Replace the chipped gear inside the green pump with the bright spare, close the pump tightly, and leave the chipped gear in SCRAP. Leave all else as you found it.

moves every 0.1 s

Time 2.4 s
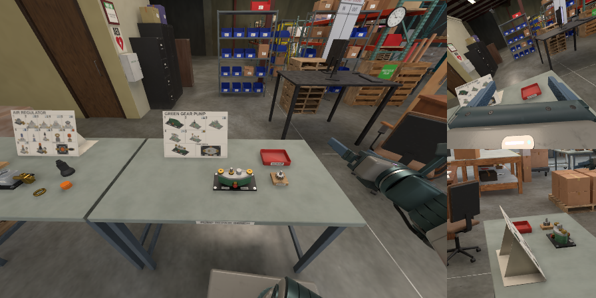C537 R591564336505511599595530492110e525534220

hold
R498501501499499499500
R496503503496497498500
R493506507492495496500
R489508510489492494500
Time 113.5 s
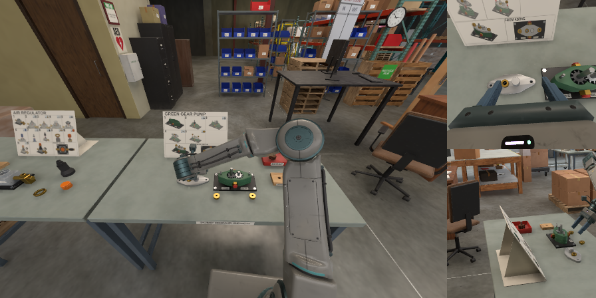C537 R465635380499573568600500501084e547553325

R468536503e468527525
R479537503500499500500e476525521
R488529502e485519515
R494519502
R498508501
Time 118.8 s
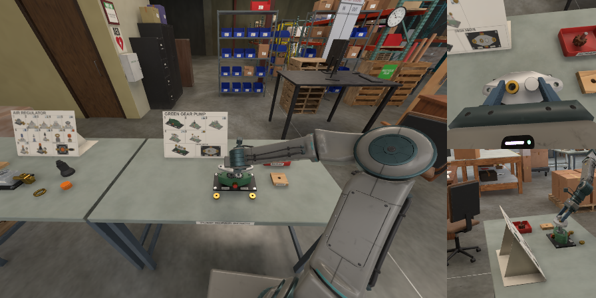C537 R515630388500574567600501498067e581548305

R500499502
hold
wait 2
R500501499500500501500
R501503498
R501505499
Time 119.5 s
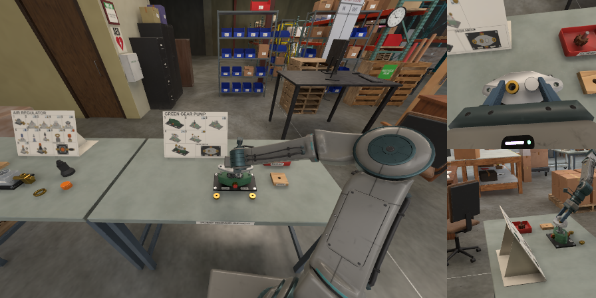C537 R515631388500575567600502498067e581548305

R500505500e502504505
R499505500
R500506499
R500504499
R500504499
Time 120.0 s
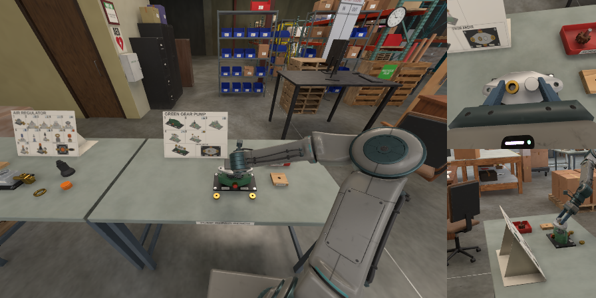C537 R515634388500574567600502498067e582550308

R500504499
R500505499
R500505499
R500504499
R500504499
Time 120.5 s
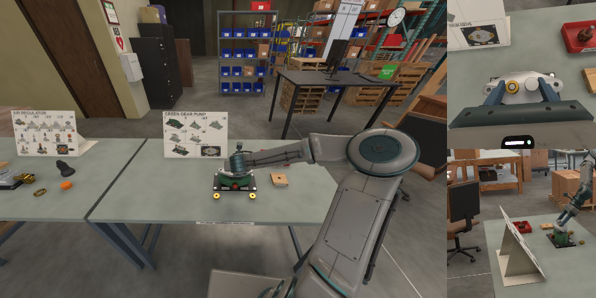C537 R515637388500574567600502498067e582551309

R500505499
R500505499
R500505499
R500504499
R500504499
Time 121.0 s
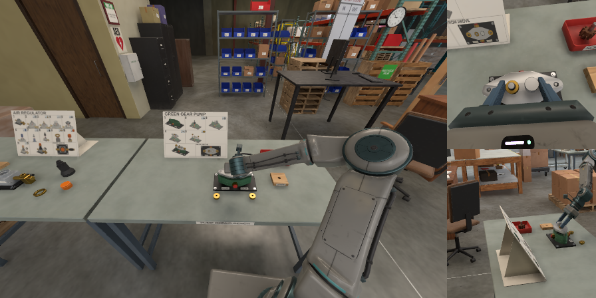C537 R515640388500574567600502498067e582553311

R500504499
R500504499
R500505499
R500505499
R500504499
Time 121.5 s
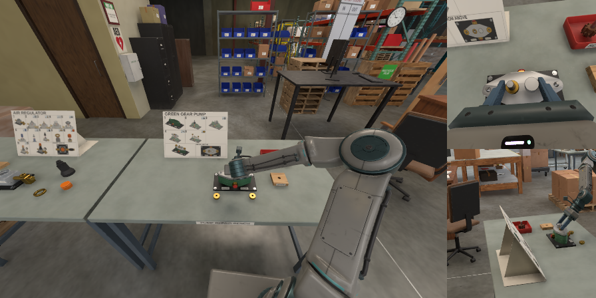C537 R515643388500574567600502498067e582554313

R500504498
hold
hold
R500499499500500500500
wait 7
R500499499500500500516
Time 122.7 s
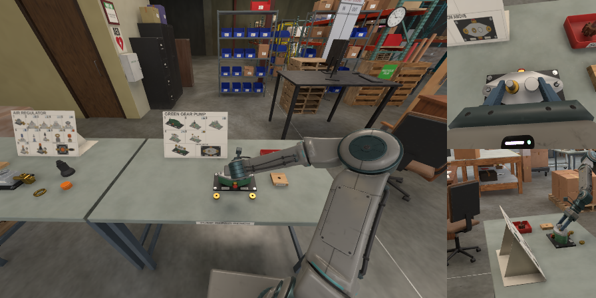C537 R515644388500574567600502498067e581555314

R500500500
hold
hold
hold
R500496498
R500490495
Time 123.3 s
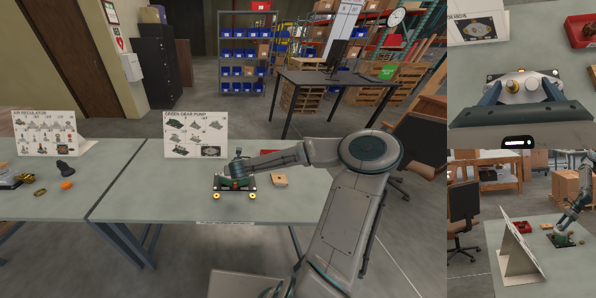C537 R515644388500574567600502498083e581554313

R499484492497499500500
R497480490492496498500e499486482
R492478487487493497500e499489485
R486478483485491496466e500494492
R480483479484490496500e499500502
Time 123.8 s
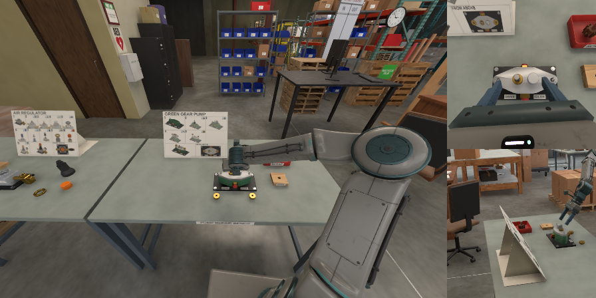C537 R511633382497584555600499507083e581548306

R475490476483490496500e496506511
R472499475482490496500e492510519
R472507475483490496500e489513524
R473516476483491496500e487516528
R476524477483491496500e485520531
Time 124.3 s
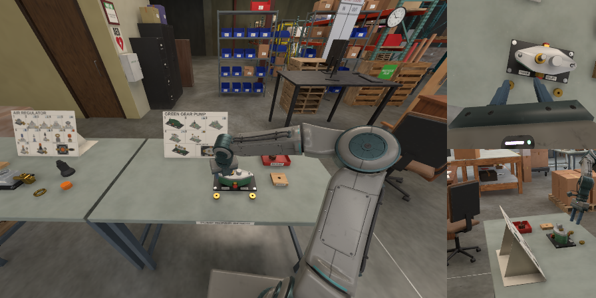C537 R498634369496596526596497526049e576554316

R480532481484490496500e485525533
R485539485485491497500
R491537490487493497500
R496529494491495498500
R499517497495497499500
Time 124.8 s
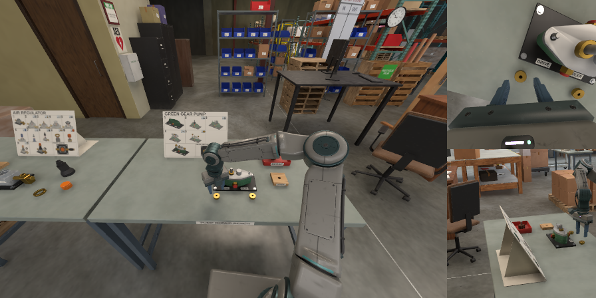C537 R491650362500600503592499540049e570566330

R500507499
hold
hold
hold
hold
R500507499
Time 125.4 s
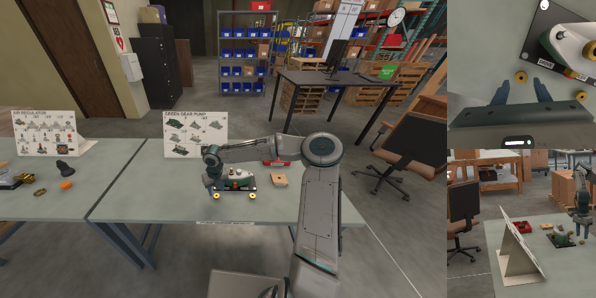C537 R490653361500600500591500541049e569567332

R500514499500499500500
R500517499
R500516500
R500515500
R499512500
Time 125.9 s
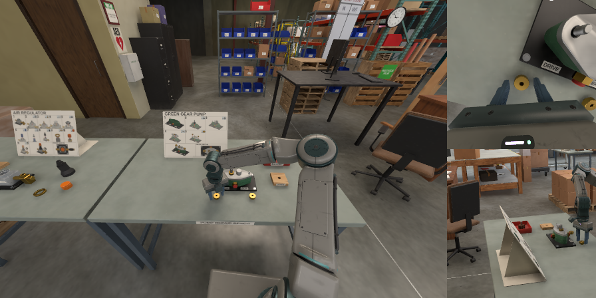C537 R490662361500600500591500542049e568571334

R500507500
hold
hold
R500500500500500500473
hold
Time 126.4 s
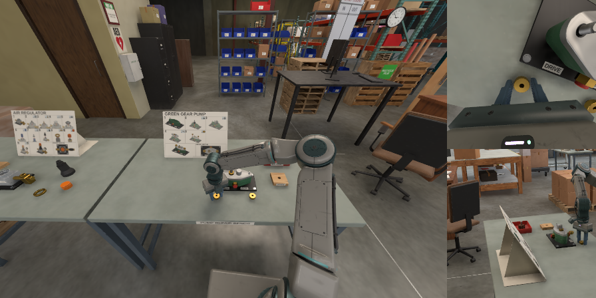C537 R490663361500600500591500542038e568571335

hold
hold
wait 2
R500492500500501500500e503499499
R500482502
R501469504500502500500
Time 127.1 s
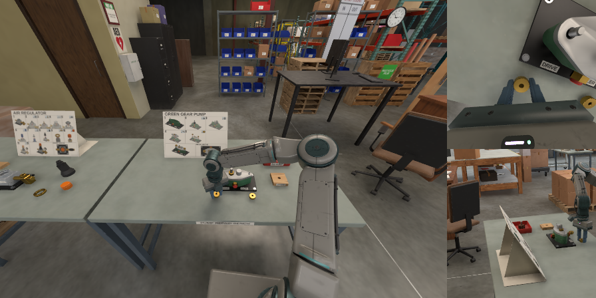C537 R490658362500600500591500541031e569571334

R501460507500504500500
R503456514500505500500
R505456522500505500500e500490492
R506463531500506500500e498497498
R507472538500507500500e494502504
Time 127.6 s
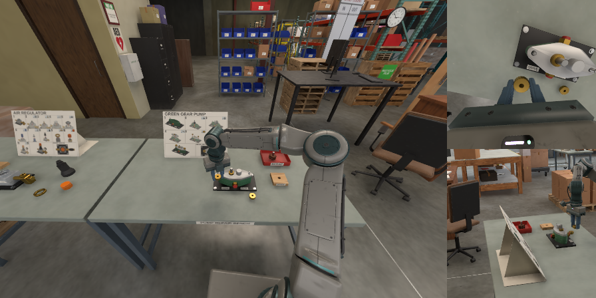C537 R493637373500600500595500532031e569564329

R508488541500508500500e491508509
R508503538501509499500e491512512
R506512526501507499500
R503514513501505500500
R501509504
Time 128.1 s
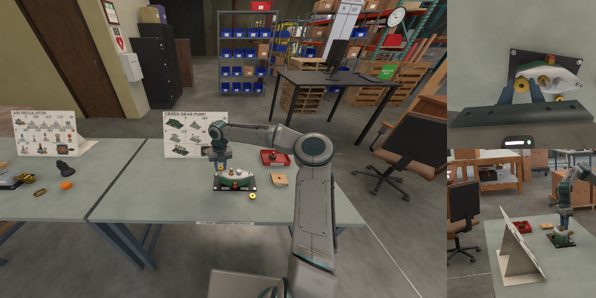C537 R495640387500600500598500521031e566569334

hold
hold
R500500500
R500502500
R500504499
R500504499
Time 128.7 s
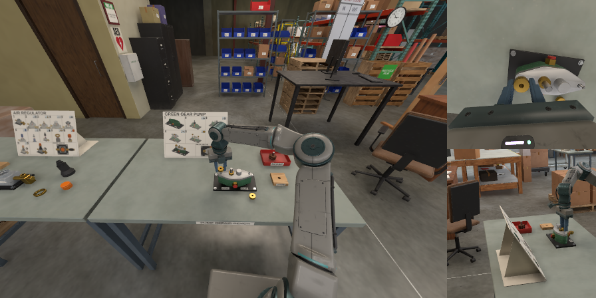C537 R495641387500600500598500521031e566570334

R500504499
R500505499
R500505500
R500504500
R500505500
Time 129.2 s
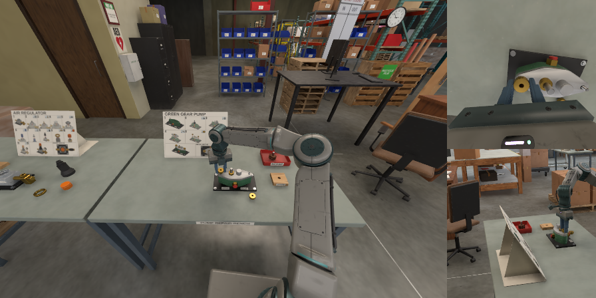C537 R495644386500600500598500521031e566571335

R500505500
R500504500
hold
R500500500
hold
hold
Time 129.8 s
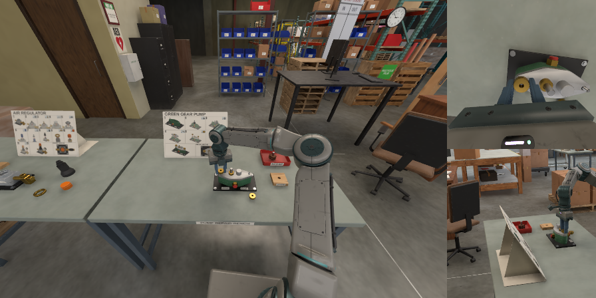C537 R495644387500600500598500521031e566571335

hold
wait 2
R500500500500522500500
R500500500501544501500
R500500499501554501500
R500500499501554501500e490486493
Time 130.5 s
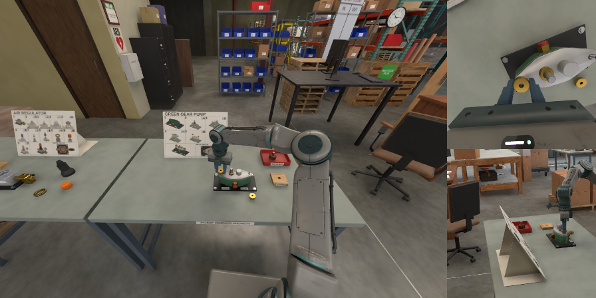C537 R495644387500600500592500462031e563566333

R500500499501554500500
R500499499501554500500
R501499499501555501500
R501499499501555501500e489487492
R501499499502555501500
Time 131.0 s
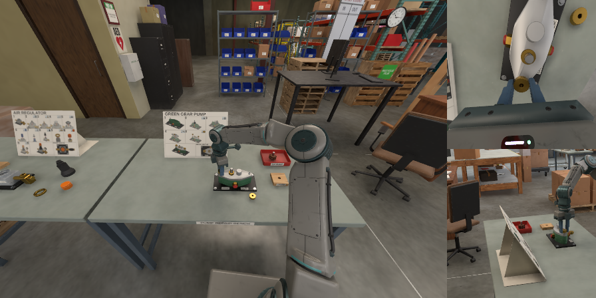C537 R495645387500600500519500402030e557559329

R501499499502554500500
R501499499501554500500
R501499498501555501500
R501499498501555501490e488490492
R501498498501554500500
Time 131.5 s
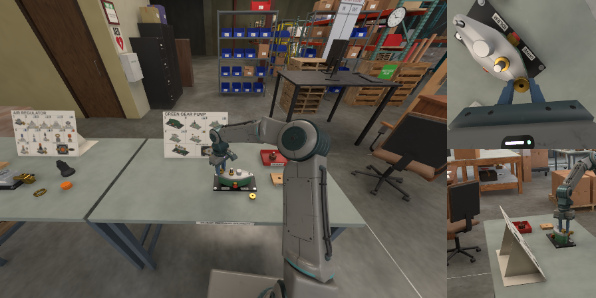C537 R495645387500600500428500430030e550553324

R501498498501554500500
R501498498502555500500
R501498498502555500500
R501498498501554500500
R501498498501554500500e488495493
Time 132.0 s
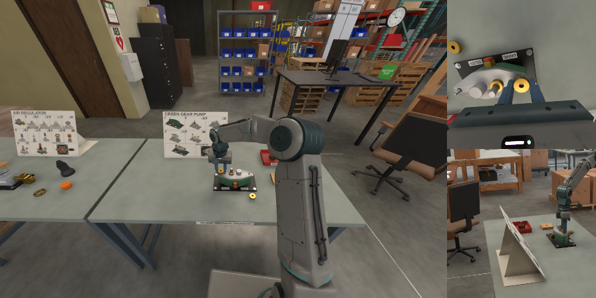C537 R495645387500600500402500521030e542549320

R501498498501555500500
R501498498501555501500
R501497498501554501500
R501497498501554501500
R501497498501551500500
